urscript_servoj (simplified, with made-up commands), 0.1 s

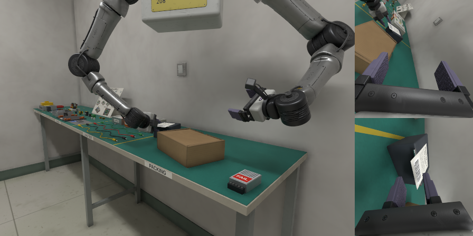R joints 6 38 -97 89 84 -64 -34, -104 -170 83, -90 21 -37, -36 8 93, 36. L joints -5 51 -46 95 -59 95 -85, 129 240 232, -71 -70 0, -55 55 63, 94. Torso joints 672. Base. Camera 838 205 292, -95 -26 -16, -27 96 0
right: servoj([0.0999, 0.6601, -1.6894, 1.5586, 1.4700, -1.1095, -0.5899])
right: rq_move(158)
left: servoj([-0.0825, 0.8823, -0.8020, 1.6602, -1.0279, 1.6638, -1.4758])
left: rq_move(0)
set_torso([0.672])
set_base([0.000, 0.000, 0.0000])

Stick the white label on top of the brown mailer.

right: servoj([0.0942, 0.6569, -1.6911, 1.5573, 1.4634, -1.1036, -0.5863])
set_base([0.000, 0.000, -0.0001])
